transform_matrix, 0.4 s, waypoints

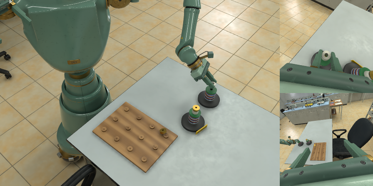R 411 -130 580, 59 65 -48, 75 -66 4, 110. L 346 638 124, 43 61 -67, 82 -57 1, 27. Base. Camera 1210 119 1106, -66 12 -74, 19 98 0
right matrix: 0.296 0.751 0.590 0.411 0.385 -0.659 0.646 -0.130 0.874 0.036 -0.484 0.580; gripper: 0.110
left matrix: 0.374 0.819 0.434 0.346 0.552 -0.573 0.606 0.638 0.745 0.012 -0.667 0.124; gripper: 0.027
base: 0.000 0.000 0.000

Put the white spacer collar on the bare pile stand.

right matrix: 0.295 0.751 0.591 0.411 0.385 -0.659 0.646 -0.130 0.875 0.036 -0.484 0.580
left matrix: 0.374 0.819 0.435 0.346 0.550 -0.574 0.607 0.638 0.747 0.013 -0.665 0.101; gripper: 0.000
